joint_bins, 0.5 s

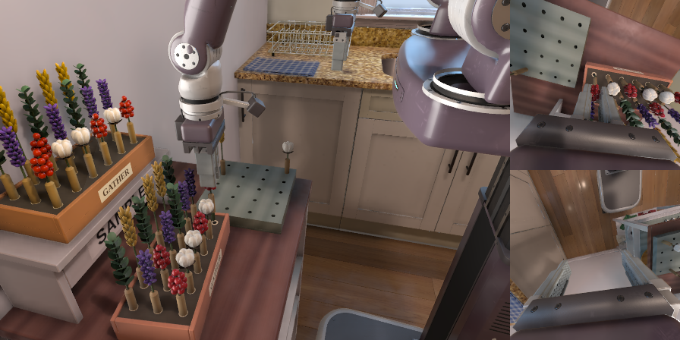R joints 26 2 37 123 0 18 -27, 285 -300 248, 0 0 -100, 0 100 0, 94. L joints 5 33 34 89 0 24 6, 445 220 161, -1 0 -100, -19 98 0, 18. Torso joints 914. Base. Camera 196 694 511, 27 -80 -54, -95 -32 -1

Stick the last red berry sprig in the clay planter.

128 128 128 128 128 128 128 255 127 129 128 127 128 127 129 44 128 128 128 128
